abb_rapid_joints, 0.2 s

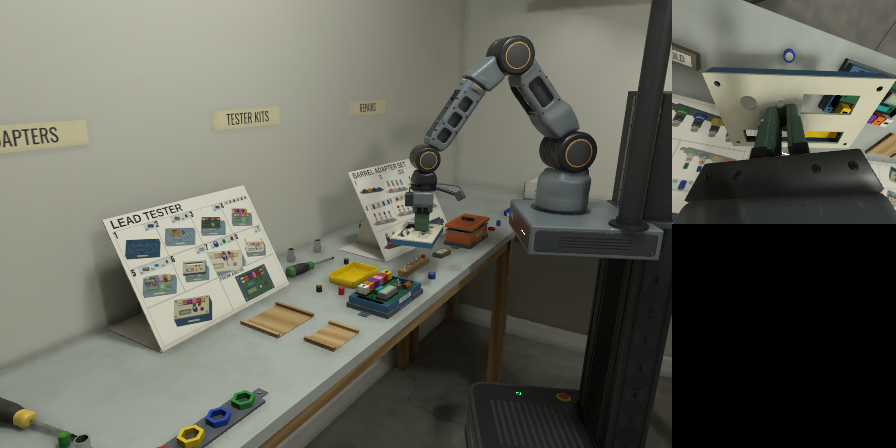R joints -16 31 116 0 33 15, 453 114 149, 1 1 -100, 0 100 1, 11. Torso joints 584. Base. Camera 479 1469 540, 15 -95 -28, -99 -16 -1
MoveAbsJ [-16.1,31.0,115.5,0.5,33.0,15.5], vmax, fine, tool0;
g_MoveTo 10.7;
Set_torso [584.4];
Set_base [0.0,0.0,0.0];

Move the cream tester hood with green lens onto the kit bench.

MoveAbsJ [-9.7,26.5,122.3,0.1,31.3,3.0], vmax, fine, tool0;
g_MoveTo 0.0;
